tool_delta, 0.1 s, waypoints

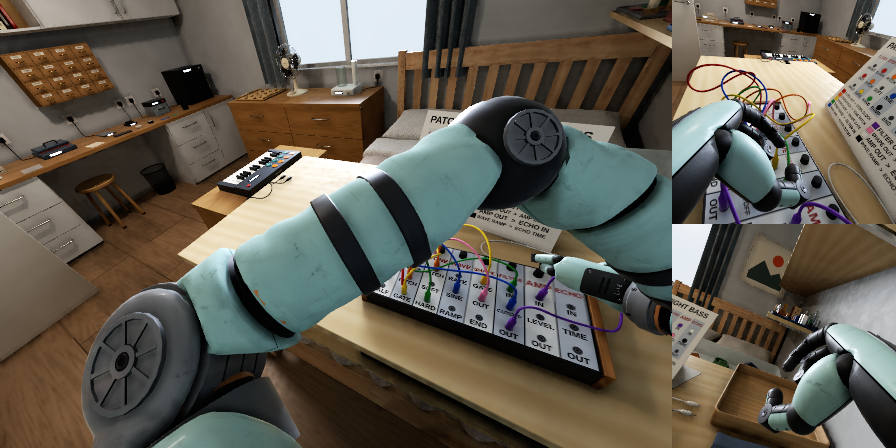R 502 234 29, 0 73 69, 60 -55 58, 13, tips 14 22 91, 14 57 91, 5 37 62. L 319 356 268, 35 60 71, 90 0 -44, 13, tips 14 -22 90, 14 -57 92, 6 -37 61. Base. Head 50 34. Camera 1331, -9 64 76, 99 14 0

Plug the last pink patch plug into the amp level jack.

R501500501500500500501t500500499i500500500m500500500 L556437487474472526501t500500500i501500500m500500500 B500499500 E500500
